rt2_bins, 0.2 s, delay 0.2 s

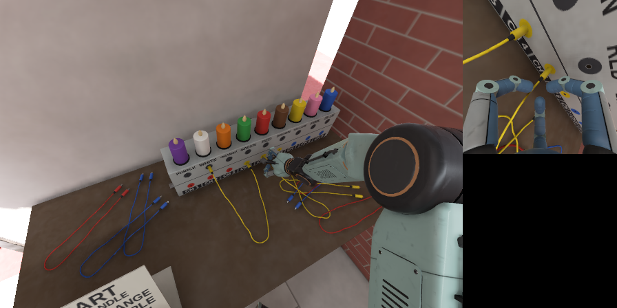R 535 345 68, 42 56 -72, 91 -22 36, 24, tips 0 -20 133, 17 10 132, -17 10 132. Base. Head 30 51. Camera 39 249 714, 54 32 -78, 51 -86 0

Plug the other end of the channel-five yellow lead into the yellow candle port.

0 126 103 145 124 131 126 211 128 128 128 128 128 128 128 128 128 128 128 128 128 128
